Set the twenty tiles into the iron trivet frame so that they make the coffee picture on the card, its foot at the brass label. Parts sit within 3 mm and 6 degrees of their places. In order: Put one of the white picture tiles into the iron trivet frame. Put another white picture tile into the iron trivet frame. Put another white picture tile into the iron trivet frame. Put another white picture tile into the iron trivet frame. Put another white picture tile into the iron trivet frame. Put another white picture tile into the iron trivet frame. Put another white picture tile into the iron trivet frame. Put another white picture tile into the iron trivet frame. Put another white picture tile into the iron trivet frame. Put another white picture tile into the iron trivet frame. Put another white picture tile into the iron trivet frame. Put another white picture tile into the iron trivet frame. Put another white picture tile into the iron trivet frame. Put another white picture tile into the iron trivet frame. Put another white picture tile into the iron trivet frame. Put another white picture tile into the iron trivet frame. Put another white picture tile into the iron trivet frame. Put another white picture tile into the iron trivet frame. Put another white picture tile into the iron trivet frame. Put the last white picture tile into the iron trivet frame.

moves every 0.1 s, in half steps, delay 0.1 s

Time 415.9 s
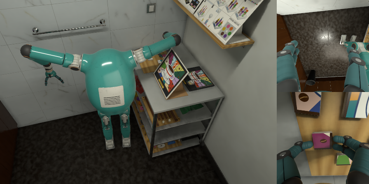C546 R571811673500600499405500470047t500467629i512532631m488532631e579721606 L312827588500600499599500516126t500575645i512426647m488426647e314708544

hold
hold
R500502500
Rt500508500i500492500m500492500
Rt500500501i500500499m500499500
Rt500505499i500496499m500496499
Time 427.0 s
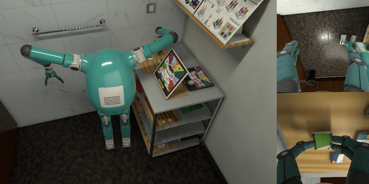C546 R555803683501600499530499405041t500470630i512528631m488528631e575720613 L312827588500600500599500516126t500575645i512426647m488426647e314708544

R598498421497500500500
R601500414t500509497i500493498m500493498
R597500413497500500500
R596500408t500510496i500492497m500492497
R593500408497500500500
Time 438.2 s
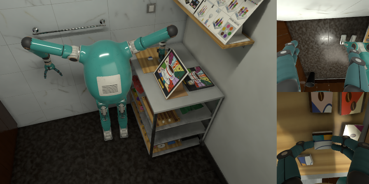C546 R561805649500600499518499402041t500470630i512528631m488528631e567696596 L302827613500600500598500519126t500575645i512426647m488426647e305708569

R550474484501548502500e488492467
R565486478501566502500t500507498i500494498m500495499e490490475
R577494469502582499500e489490481
R581498461502590499500t500508497i500492498m500493498e489490485
R580500454502592499500e490490490
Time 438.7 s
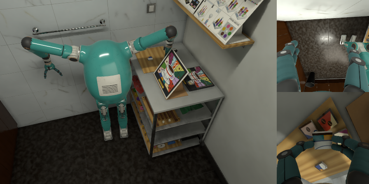C546 R577800643499600500460500408041t500470630i512528631m488528631e564693588 L302827613500600499598500519126t500575645i512426647m488426647e305708569

R578500451502590499500t500510496i500491497e491490491
R576500445500590497500e493492493
R570500440500592497500t500511495m500492497e493492493
R565498436500592497500e492492496
R558498431500590497500i500490496m500491497e494492499
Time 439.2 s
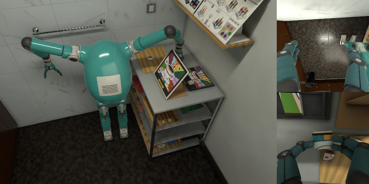C546 R597800629501600500404501471040t500470630i512528631m488528631e562691585 L302827613500600500598500519126t500575645i512426647m488426647e305708569

R555500426499590496500e494488509
R550500422499592496500e496486518
R543500420499590498500e497486530
R538500416499592498500e500492527
R532500415499590498500e504498526
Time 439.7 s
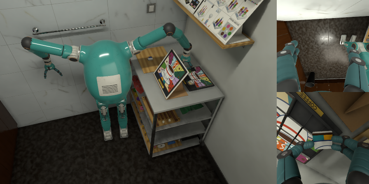C546 R611800608503600497416504554040t500470630i512528631m488528631e561688588 L302827613500600499598500519126t500575645i512426647m488426647e305708569

R526504420499582498500e509504526
R520510426497572500500e513510528
R513516443497554500500e515514521
R507516463499532498500e511514509
R504510478499516498500
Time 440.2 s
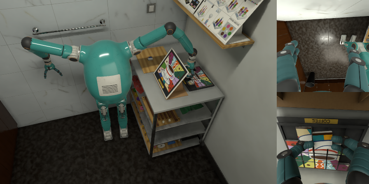C546 R617802589501600493467507594040t500470630i512528631m488528631e563690595 L302827613500600500598500519126t500575645i512426647m488426647e305708569

hold
hold
R500500503500500500500
hold
hold
hold
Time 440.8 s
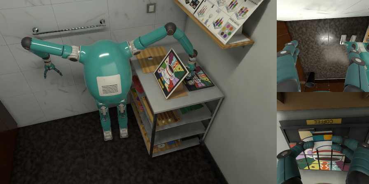C546 R617803588501600493471507595040t500470630i512528631m488528631e564691595 L302827613500600500598500519126t500575645i512426647m488426647e305708569

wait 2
R499510498501502502500
R497520500502502503500
R498524501502502503500
R500522500
R500516500
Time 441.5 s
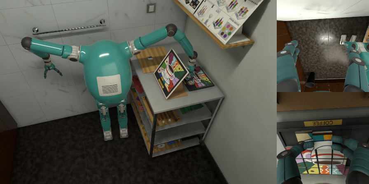C546 R617807588499600494472505596040t500470630i512528631m488528631e566694595 L302827613500600500598500519126t500575645i512426647m488426647e305708569

R500512500
R498508501
R500504503
hold
R500500500
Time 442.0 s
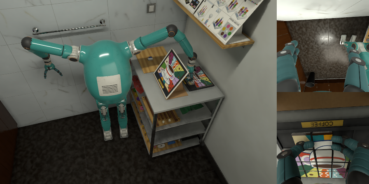C546 R617810588499600494472505596040t500470630i512528631m488528631e567695596 L302827613500600500598500519126t500575645i512426647m488426647e305708569

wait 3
Rt500509497i500492497m500494498
Rt500503499i500497499m500498499
Rt500499500i500501500m500501500
Rt500498500i500502500m500502500
Rt500496500i500504500m500504500
Rt500497500m500503500
hold
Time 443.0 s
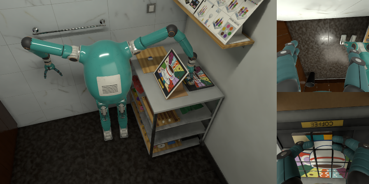C546 R617810588499600494472506596046t500468630i512530631m488531631e567695596 L302827613500600500598500519126t500575645i512426647m488426647e305708569

hold
R500498500
R500488500
R500478503
R496472515500496500500
R495472534500488500500
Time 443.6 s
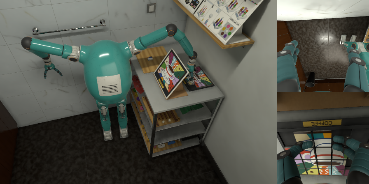C546 R617807588499600494472506596047t500467630i512532631m488531631e566694596 L302827613500600500598500519126t500575645i512426647m488426647e305708569

R488478558501480502500
R481486580501470502500
R474494600501462502500e490486517
R464500615503456500500e491488519
R456500616503452500500t500501500e492488523
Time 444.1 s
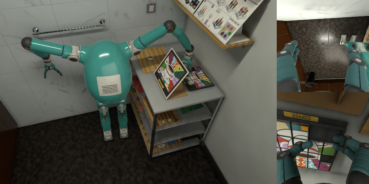C546 R611802609500600495448505585048t500467630i512532631m488531631e563689600 L302827613500600499598500519126t500575645i512426647m488426647e305708569

R446500613501452502500e493490525
R437500607501454502500
R428500602503454500500
R418500594503452500500
R412500586501452502500
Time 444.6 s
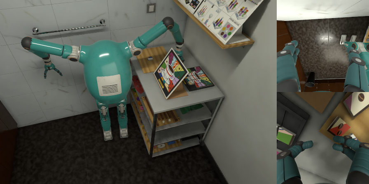C546 R595802638502600497416503554047t500468630i512532631m488531631e560686607 L302827613500600499598500519126t500575645i512426647m488426647e305708569

R403500578501454502500e493496517
R394500569502454503500e495496516
R387498559502452503500e492496520
R385500549500452503500e494498522
R380502540500452503500e496502525
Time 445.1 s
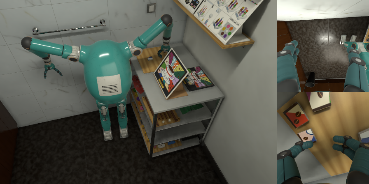C546 R567802656501600498401502512047t500468630i512532631m488531631e557684613 L302827613500600499598500519126t500575645i512426647m488426647e305708569

R382502531501454502500e499506526
R395508522501460502500
R411516513500468503500
R435518510501478504500
R459516505501488502500
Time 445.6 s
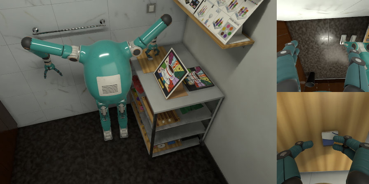C546 R539804662501600498403501475047t500468630i512532631m488532631e558687620 L302827613500600499598500519126t500575645i512426647m488426647e305708569

R481510501
hold
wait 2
R501500502
hold
hold
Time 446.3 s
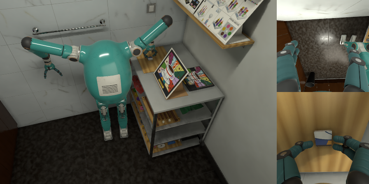C546 R536806663501600499404500472047t500468630i512532631m488532631e560690623 L302827613500600500598500519126t500575645i512426647m488426647e305708569

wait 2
R497510500500498503500
R497520500
R497522500
R500516500
R500508500
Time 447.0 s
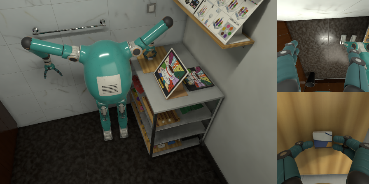C546 R535809663499600498404499471047t500468630i512532631m488532631e562694624 L302827613500600499598500519126t500575645i512426647m488426647e305708569

hold
hold
Rt500503500i500496500m500496500
Rt500510500i500489500m500489500
Rt500510499
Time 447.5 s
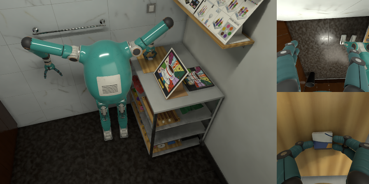C546 R535810663500600498404499471043t500469630i512530631m488530631e563695624 L302827613500600500598500519126t500575645i512426647m488426647e305708569

R500502500t500502498i500499499m500499499
Rt500505497i500498498m500498498
R500504500
R500498500i500498499m500498499
R500486500
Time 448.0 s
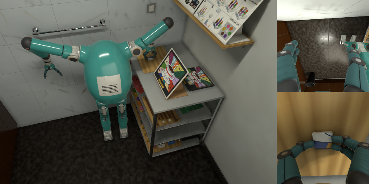C546 R535810663499600498404499471041t500470630i512528631m488528631e563695624 L302827613500600499598500519126t500575645i512426647m488426647e305708569

R502474499500498500500
R515466497500492500500t500506498i500496499m500496499
R533464494500484500500
R555472487498470501500t500507497i500495498m500495498
R576484479498456501500
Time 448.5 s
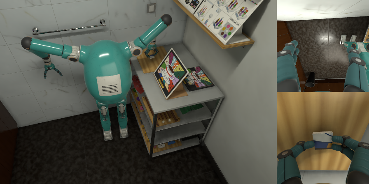C546 R540803662499600498407499463041t500471630i512529631m488529631e558687620 L302827613500600500598500519126t500575645i512426647m488426647e305708569

R593492472500444500500t500508497i500494498m500493498e508494453
R602498463500436500500e512502452
R603500455498432501500t500509496i500493497
R603500448497432500500
R601500442499430498500t500510496i500492497m500492497
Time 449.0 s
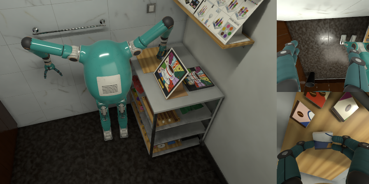C546 R565802653497600497440496420040t500471630i512529631m488529631e560685608 L302827613500600500598500519126t500575645i512426647m488426647e305708569

R601500435500426500500
R597500425498426501500t500511495i500491497m500491497
R592500419497428500500
R586500413499434498500e502514449
R581498407499444498500e502516444
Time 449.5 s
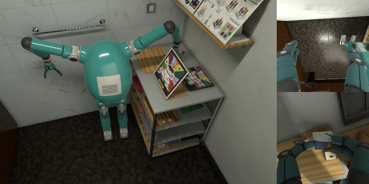C546 R591802634498600496502496400040t500471630i512529631m488529631e562688596 L302827613500600500598500519126t500575645i512426647m488426647e305708569

R572500401499460498500
R565500396497476500500e497504472
R554506404497488500500e498498501
R545512418e503500515
R531514438499498498500e507504517
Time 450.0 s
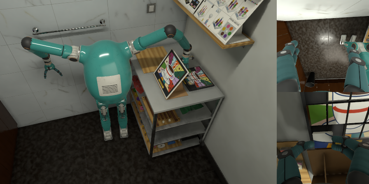C546 R609803608499600495528496404040t500471630i512529631m488529631e562691587 L302827613500600500598500519126t500575645i512426647m488426647e305708569

R520514459e506506515
R511510477e505504511
R503504493499500498500
hold
hold
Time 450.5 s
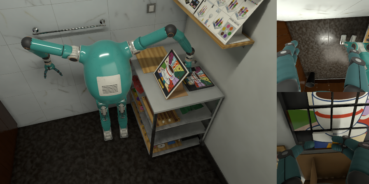C546 R613805600500600495529495404040t500471630i512529631m488529631e564692590 L302827614500600500598500519126t500575645i512426647m488426647e305708569

hold
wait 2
R500510500497500500500
R500520500494500499500
R500520500
R498514501
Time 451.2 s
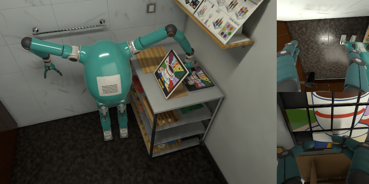C546 R613807600500600493529493404040t500471630i512529631m488529631e565693592 L302827613500600500598500519126t500575645i512426647m488426647e305708569

R500510503
R500506503
hold
hold
R500500500t500508497i500493498m500493498
Rt500503499i500498499m500497499
